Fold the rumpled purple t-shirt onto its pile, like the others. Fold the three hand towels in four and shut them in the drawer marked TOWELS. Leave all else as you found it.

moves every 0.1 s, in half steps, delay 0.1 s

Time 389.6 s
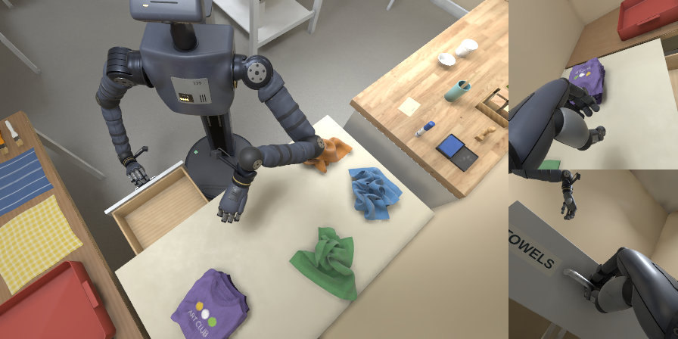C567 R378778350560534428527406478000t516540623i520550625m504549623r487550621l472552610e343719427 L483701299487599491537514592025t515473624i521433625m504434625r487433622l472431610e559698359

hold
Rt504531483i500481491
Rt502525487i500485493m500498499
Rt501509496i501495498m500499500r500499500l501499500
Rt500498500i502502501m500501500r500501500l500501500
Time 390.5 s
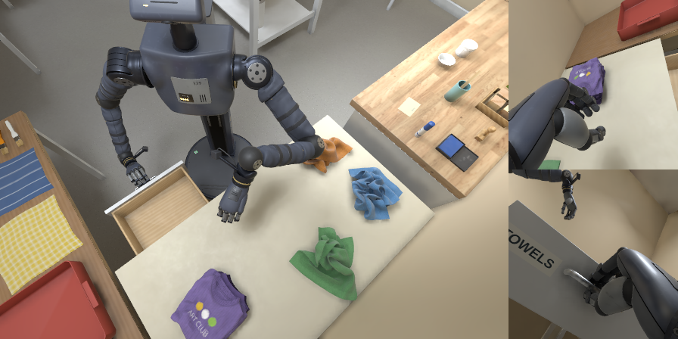C567 R378778350560534428527406478002t515536623i520554626m504552623r487553621l471556611e343719427 L483701299487599491537514592025t515473624i521433625m504434625r487433622l472431610e559698359

Rt500481501i501522500m500516502r500522500l501521499
Rt500484501i501516499m500519502l501515499
Rt500491501m500513501l501508499
Rr500504500l501504499
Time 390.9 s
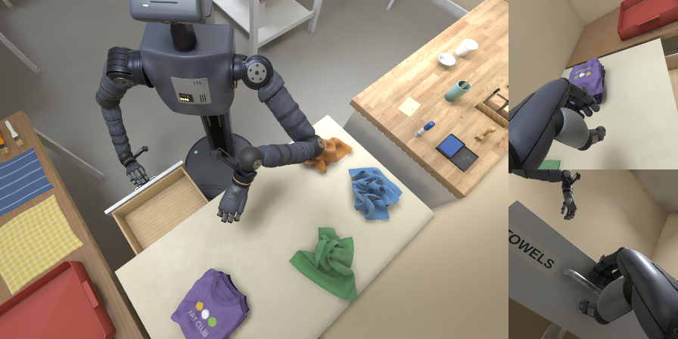C567 R378778350560534428527406478040t515519624i521575626m504572625r487574621l472575610e343719427 L483701299487599491537514592025t515473624i521433625m504434625r487433622l472431610e559698359

Rr500502500
hold
Rl500501500
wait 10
R498500502
R485496518504500496500
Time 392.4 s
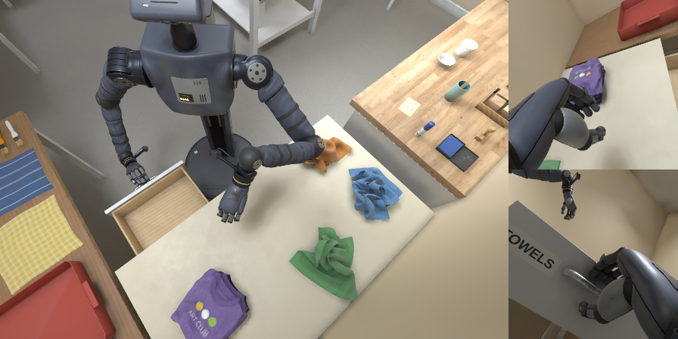C567 R378778350560534428527406478044t515517624i521576625m504576625r487577621l472579609e343719427 L483701299487599491537514592025t515473624i521433625m504434625r487433622l472431610e559698359

R471492535
R469476535506496500500
R473458525508494504500
R482440505508494506500
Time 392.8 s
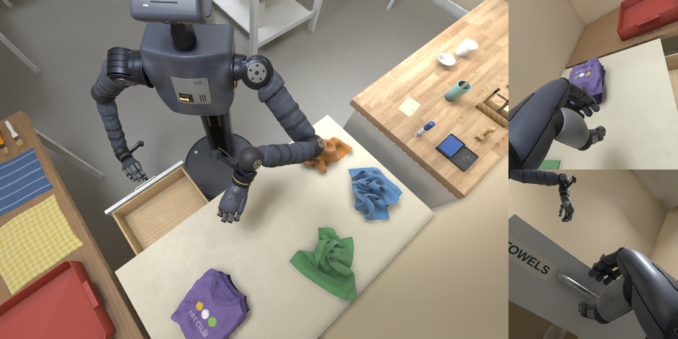C567 R372775356562537430526407474044t515517624i521576625m504576625r487577621l472579609e340715431 L482701299487599491537514592025t515473624i521433625m504434625r487433622l472431610e559698359

R492428488510494506500
R497424480510492506500
R497424478510492506500
R497424476510494506500
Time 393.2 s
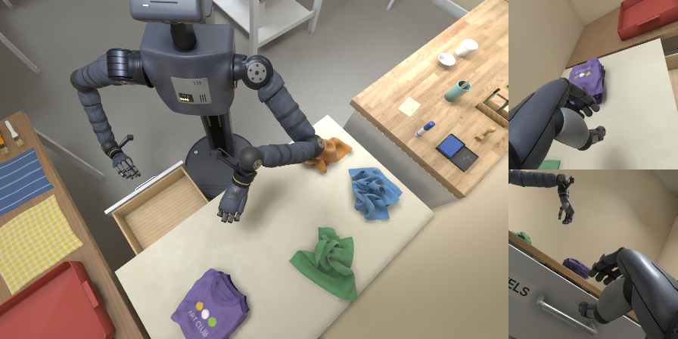C567 R371760354563545437532411469044t515517624i521576625m504576625r487577621l472579609e328699434 L483701299487599491537514592025t515473624i521433625m504434625r487433622l472431610e559698359

R497426474510494506500
R499428470508496508500
R503430466508498508500
R505440466506498508500
